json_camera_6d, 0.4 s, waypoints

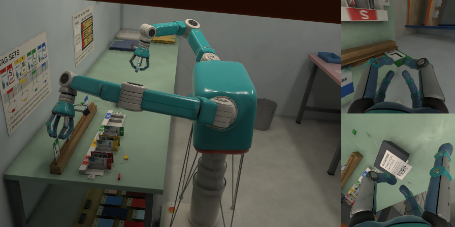R -179 -241 1730, -28 91 30, 96 26 8, 13, tips 0 -13 111, 94 0 111, 0 13 111, -96 0 108. L -424 82 1183, -18 97 -18, 68 0 -73, 30, tips 0 21 123, 22 0 123, 0 -22 123, -22 0 123. Base. Camera 788, 8 -88 -46
{"right": {"position": [-0.179, -0.241, 1.730], "rotation": [0.005, -0.315, 0.949, 0.961, 0.263, 0.082], "gripper": 0.013, "thumb": [0.000, -0.013, 0.111], "index": [0.094, 0.000, 0.111], "middle": [0.000, 0.013, 0.111], "ring": [-0.096, 0.000, 0.108]}, "left": {"position": [-0.424, 0.082, 1.183], "rotation": [0.709, 0.255, 0.658, 0.681, -0.005, -0.732], "gripper": 0.030, "thumb": [0.000, 0.021, 0.123], "index": [0.022, 0.000, 0.123], "middle": [0.000, -0.022, 0.123], "ring": [-0.022, 0.000, 0.123]}, "base": [0.000, 0.000, 0.000]}

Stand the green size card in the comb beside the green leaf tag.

{"right": {"position": [-0.179, -0.241, 1.730], "rotation": [0.005, -0.315, 0.949, 0.961, 0.263, 0.082], "gripper": 0.014, "thumb": [0.000, -0.014, 0.111], "index": [0.097, 0.000, 0.108], "middle": [0.000, 0.013, 0.111], "ring": [-0.096, 0.000, 0.108]}, "left": {"position": [-0.426, 0.104, 1.178], "rotation": [0.705, 0.258, 0.660, 0.685, -0.009, -0.728], "gripper": 0.024, "thumb": [0.000, 0.017, 0.123], "index": [0.020, 0.000, 0.123], "middle": [0.000, -0.019, 0.123], "ring": [-0.018, 0.000, 0.123]}, "base": [0.000, 0.000, 0.000]}
